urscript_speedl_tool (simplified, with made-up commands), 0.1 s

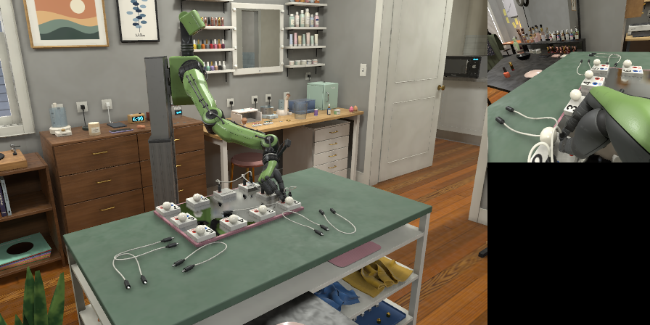R 123 522 1290, 46 77 -43, -69 2 -72, 0, tips 14 35 125, 19 55 127, 6 45 63, -10 43 56. Base. Camera 1415, -1 29 96, 100 2 0

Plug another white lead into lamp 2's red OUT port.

speedl(in_tool([0.000, 0.000, 0.000, 0.00, 0.00, 0.00]), a=5)
rq_move(255)
set_thumb([0.000, 0.000, 0.000])
set_index([0.000, 0.000, 0.000])
set_middle([0.000, 0.000, 0.000])
set_ring([0.000, 0.000, 0.000])
set_base([0.000, 0.000, 0.00])
